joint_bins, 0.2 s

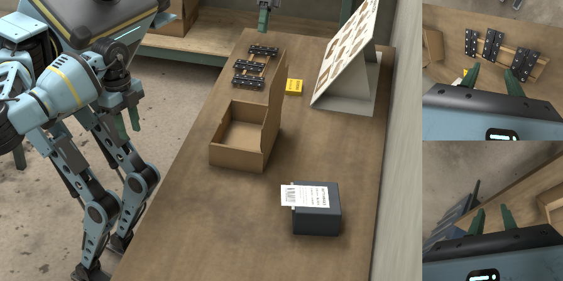R joints 120 53 -69 132 92 -103 78, 414 -215 174, 20 0 -98, 0 100 0, 35. L joints 127 115 -90 108 118 -88 17, 301 535 121, 18 -46 -87, -33 80 -50, 54. Torso joints 349. Base. Camera 1385 -1112 1119, -50 63 -60, 78 62 0

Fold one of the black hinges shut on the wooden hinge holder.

128 128 128 128 128 128 128 82 127 137 114 108 137 131 98 126 128 128 128 128
